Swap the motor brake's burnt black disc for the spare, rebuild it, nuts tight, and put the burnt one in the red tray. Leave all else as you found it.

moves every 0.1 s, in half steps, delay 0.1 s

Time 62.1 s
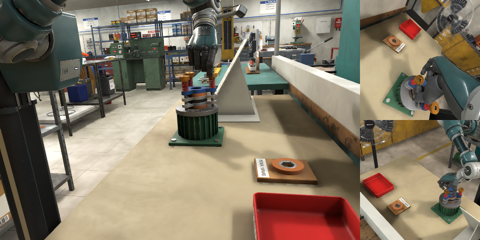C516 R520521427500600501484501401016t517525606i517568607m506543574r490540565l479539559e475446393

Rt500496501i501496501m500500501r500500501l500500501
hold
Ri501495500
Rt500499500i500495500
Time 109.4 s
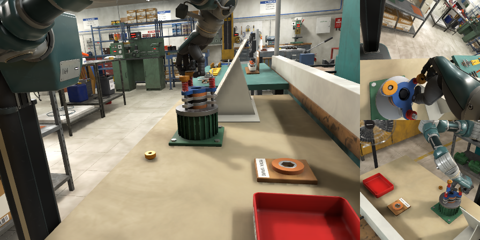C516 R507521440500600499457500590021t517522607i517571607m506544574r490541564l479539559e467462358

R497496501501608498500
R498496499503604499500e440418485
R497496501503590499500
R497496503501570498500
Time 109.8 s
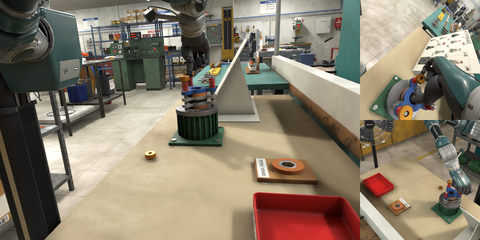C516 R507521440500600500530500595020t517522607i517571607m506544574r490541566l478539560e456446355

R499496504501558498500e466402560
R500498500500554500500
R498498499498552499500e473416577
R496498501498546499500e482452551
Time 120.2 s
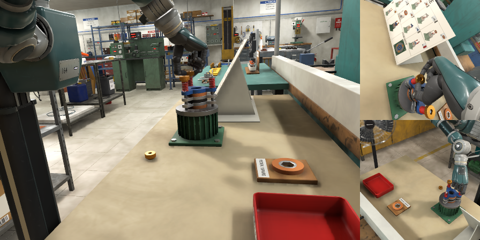C516 R507520440500600500575500567011t519528606i518565608m507545564r490543557l478542551e456452350

R501502504502424501500m500500499r500500499e523606472
R499504504501420503500e531610485
R499504504501410503500m500501499
R498504506501402503500
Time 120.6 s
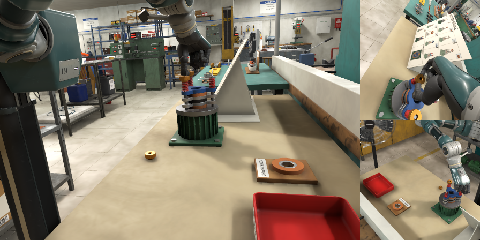C516 R507520440500600499528500596011t519528606i518565607m507545563r490543556l478542551e462471348

R496502505501394503500t498506498i501492497
R496502505501388503500e558534563
R496502505501386503500
R494502506501386503500e558512586
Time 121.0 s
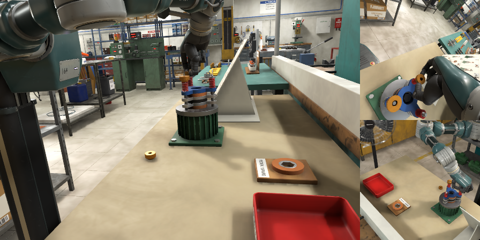C516 R507520440501600500455500589011t518529606i518565607m507545563r490543556l478542551e473479360

R494502504499386502500e553506591
R494502504499384502500
R492502504499384502500e536480589
R492502504499386502500e523440585
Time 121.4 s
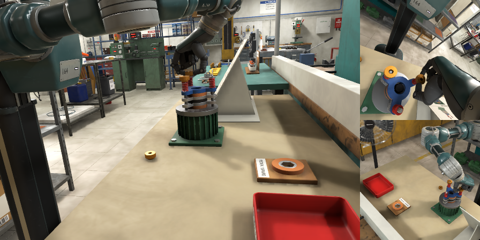C516 R507520441501600501404500529011t517529606i518565607m507545563r490543556l478542551e482478378

R495500502498386499500e510414580
R495500502498386499500e502422573
R494500500497386501500e496436558
R496498501497400501500e494452540
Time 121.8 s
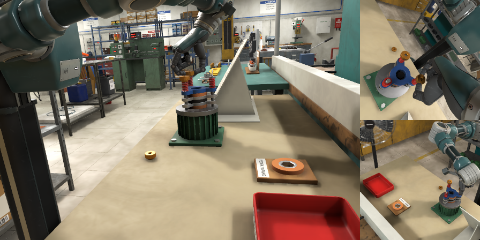C516 R506520441501600501413501451011t517529606i518565607m507545563r490543556l478542551e482462391

R496492501497440501500
R496486501499478502500e494480511
R497476501e493478508
R497470503t500505498i501493498e490472509
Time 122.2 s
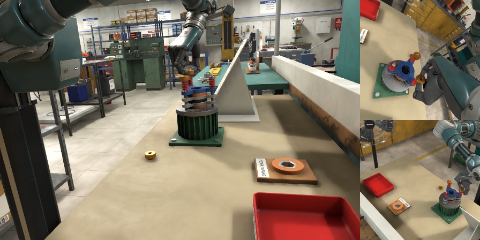C516 R506519440500600501437500423011t517528606i518565607m507545563r490543556l478542551e481457394

R497476503t500504498e493478508
R499488504i501494498
R499496502t500503498
Rt500502499i501495498
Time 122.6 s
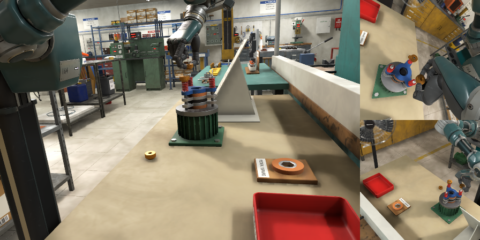C516 R506515440499600500437500423011t517528606i517565608m507545563r490543556l478542551e480453395

hold
Rt500501499
R492498493498510499500i501496498m500499501r500500501
R479498465498544499500l500499501
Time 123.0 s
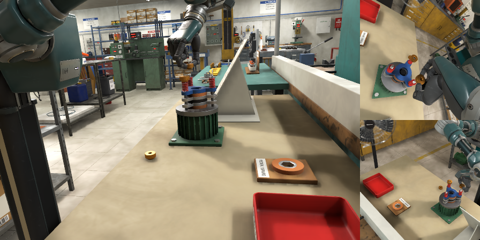C516 R506515440499600500436500423012t517528606i518565608m507545563r490543556l478542551e480453394

R464500434501578498500t500502499i501495498e478498414
R455500412501600498500t500503498i501494497e459494382
R449498405500610500500t500504498i501493497r500500499l501500499e441496367
R447498405499614502500m500501499e423502358
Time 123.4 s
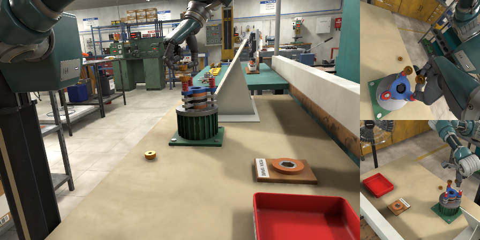C516 R499515426501600500405501469011t517528606i518565608m507544564r490543557l478541552e472452372

R446500407500616500500l500501499e403510355
R447504409500614500500t500505498r500501499e386536354
R448512414502614501500e372566357
R454524416501614503500e360578374
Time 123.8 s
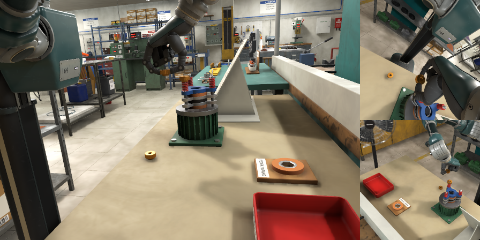C516 R490515409501600500408501539012t517528606i518565608m507545563r490543556l478542551e456455349

R455536423499614502500e348576397
R459552430499612502500e342590419
R462568440498610499500
R469588451498606499500
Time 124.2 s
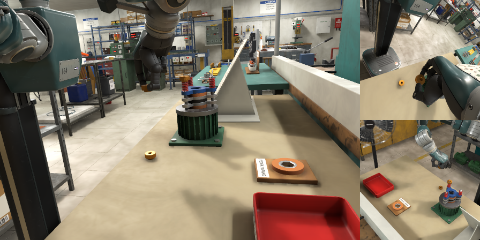C516 R481523392500600500465500594012t517528606i518565608m507545563r490543556l478542551e426472327

R477600464498596499500
R484608479500582500500
R491610488498570499500
R495602496498556499500
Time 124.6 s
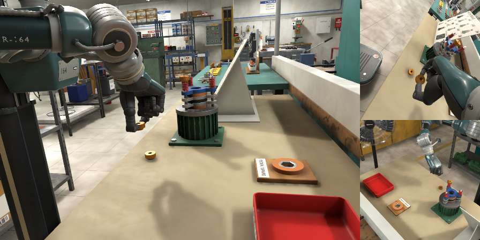C516 R476546384499600501539500592012t517528606i518565608m507545563r490543556l478542551e398490322

R496580501498542499500
R497546503498524499500
R499518502
hold
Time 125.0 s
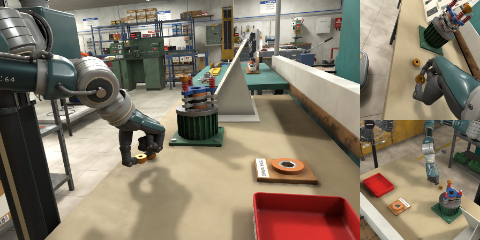C516 R476559383499600500562500579012t517528606i518565608m507545563r490543556l478542551e397490322

hold
hold
R497508503
R496518505
R497520503
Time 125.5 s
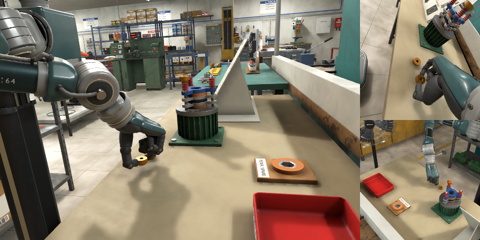C516 R476561383500600500561500579012t517528606i518565608m507545563r490543556l478542551e397490322

R497516501t500503499i501495498
R499508502501502498500t500501499i500498499
R499504504500504500500t500499500i500501500
R497502503500502500500t500498500i500502500
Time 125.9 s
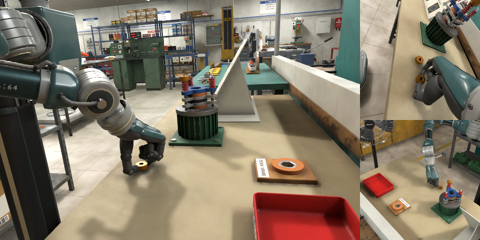C516 R476563383500600500562500578012t517528606i518565607m507545563r490543556l478542551e398490322

Rt500498500i500502500
Rt500497500i500502500
Rt499495500i499506500m500499502r500499501l500499501
Rm500499505r500500503l500500503
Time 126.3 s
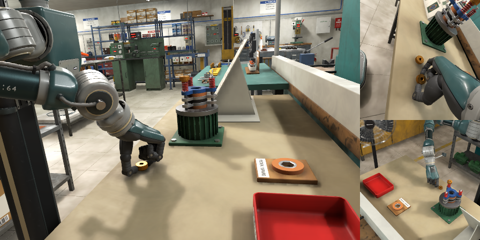C516 R476564383500600500562500578017t517525606i518568608m507545563r490543556l478542551e397490322

Rm500500506r500499505l501499503
R499494502m500500506r500497505l501498506
R499466502500504500500m500500505r500498505l501499503
R501432503500510500500m500499505r500499505l501499505
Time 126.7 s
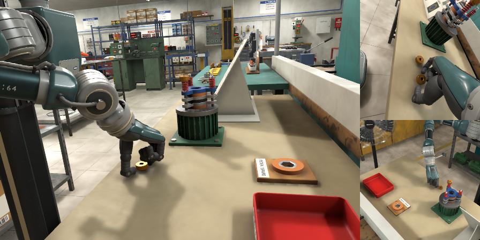C516 R476563383500600500563500578022t516521606i517573608m507544570r490541562l478540556e396490322

R501406503500528500500i500499500r500500502l500500502
R501394504500544500500r500500502
R501388503500556500500l500500501
R506388500498560499500
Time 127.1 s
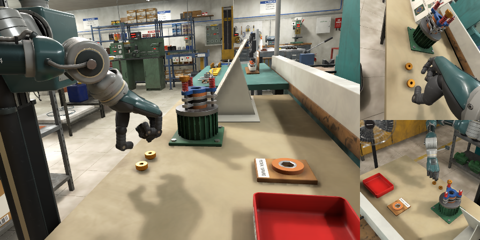C516 R476544384500600501579499562021t516521606i517572607m507544574r490540565l478540559e389492323

R527396501497566501500
R547406506499574502500
R555426524500578500500
R551442541500582500500
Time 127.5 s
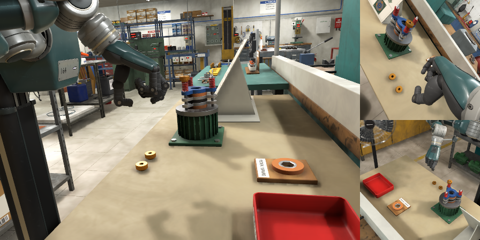C516 R482523384500600500599500517021t516521606i517572607m507544574r490540566l479539560e403485322

R537456558497584501500
R515468567497586501500e660406546
R499478574498588499500e657402571
R507488575498592499500e660410599
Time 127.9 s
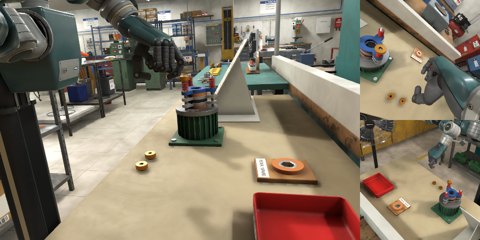C516 R488515395500600501591500459021t516521606i517572607m507544574r490540566l479539560e436467331

R528496576497596501500e653414626
R544502579499602504500e625400650
R550500581497606501500e589386667
R546504574498600499500e559402663
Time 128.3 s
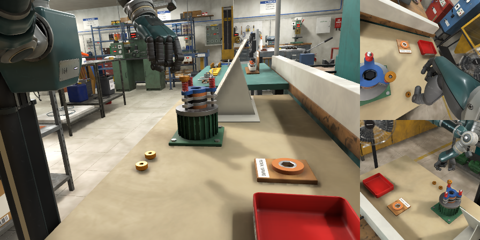C516 R494514410499600501543501410021t516521606i517572607m507544574r490540566l479539560e462446362

R540514561499586497500e537434640
R526518539501556498500e523468591
R511512517500524500500e511492540
hold
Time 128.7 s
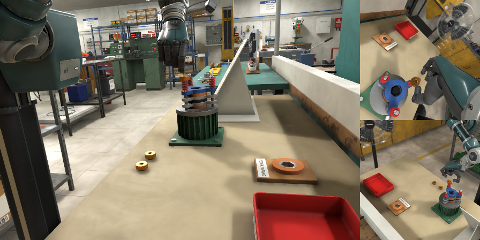C516 R502517421500600500492500400021t516521606i517572607m507544574r490540566l479539560e467437382

hold
hold
hold
hold
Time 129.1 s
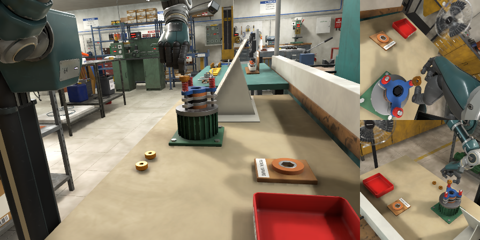C516 R502517421500600500492500400021t516521606i517572607m507544574r490540566l479539560e467437382

hold
R497516503t501504500i500497500
R497530503t501506499i501494498m500500499r500500499l500500499
R497526503t500501500i500498500m499500500r500500501l500499500
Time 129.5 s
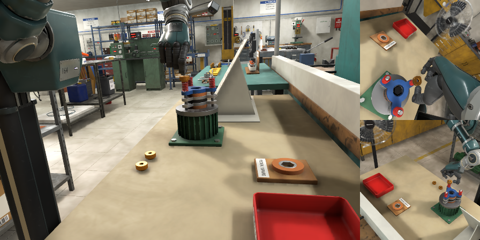C516 R501519421500600500492500400018t517523606i517570607m507544574r490540566l479539560e468439382

Rt500502501i500496501
Ri500496501m500500501r500500501
Rt501503500
Rt501504500i500500499
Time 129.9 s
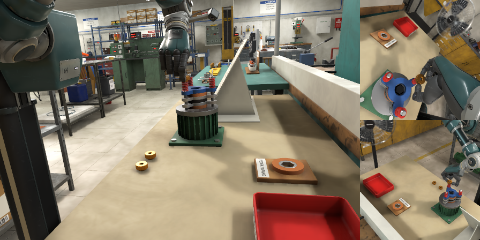C516 R501521421500600500492500400013t517526607i517566608m506543574r490540567l478539560e469439382

Rt500505497i501494497m500500499r500500499
Rt501517492i503482491m500500497r500500497l501501498
Rt503527485i506474483
Rt504529483i506473481m500500497r500500497l501501497
Rt505530483i507473481m500500497r500500497
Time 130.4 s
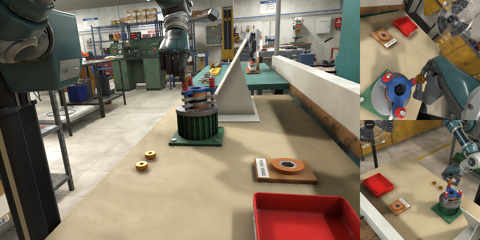C516 R501522421499600500492500400009t516529606i518564607m506543572r490540564l479539558e469439382

Rm500500497r500500497l500500498
R500496500500498500500m500500497r500500497l500500498
R500496500500482500500m500500497r500500497l500500498
R500496500500464500500
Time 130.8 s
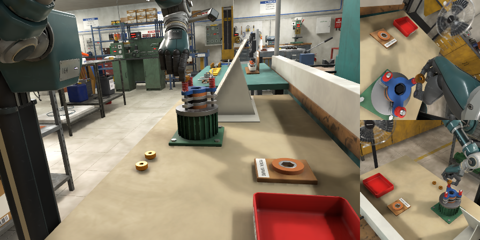C516 R501522421499600500494500400008t517530606i518564607m506543568r490540560l479540555e468439382

R501498498501452498500t504528482m500500497r500501497l500501498
R501498498501452498500
R502498501500470500500
R504498501i507472480m500501498r499501499l500501498
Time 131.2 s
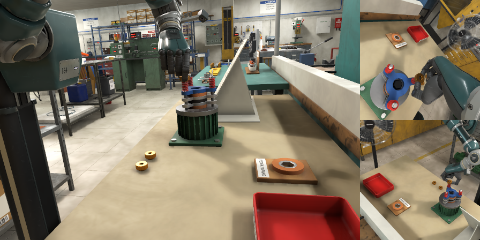C516 R501522421500600500524500403008t522531606i518564607m506544564r490541557l478541553e466438378

R504498501500496500500
hold
Rr500501499
hold
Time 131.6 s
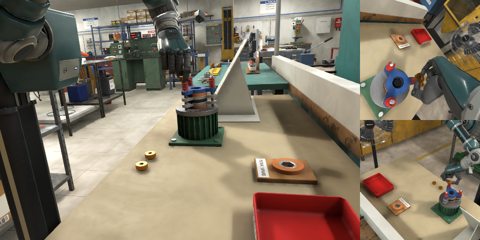C516 R500522421500600500526500403008t522531606i518564607m506545563r490542556l478542551e466438378

R504498501500494500500
R506498500500476500500
R506498500500462500500e486494480
R506498500500468500500
Rt498528481i507471479m500501500r500501500
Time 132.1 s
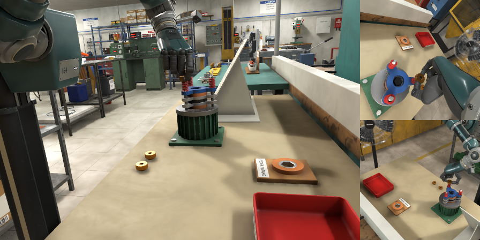C516 R501521421500600500541500409008t523531606i518564607m506545563r490542556l478542551e464438375

hold
hold
R502498501501476498500
R501498498501458498500
